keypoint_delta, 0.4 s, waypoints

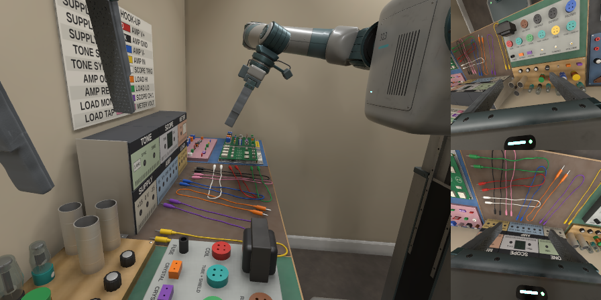R 24 116 756, -44 90 4, -9 0 -100, 128. L -135 53 237, 0 94 33, -16 33 -93, 128. Base. Camera 367, 1 28 96, 100 -3 0

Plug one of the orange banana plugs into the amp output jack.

R500516473527502447496502619 L500500500 B500500500
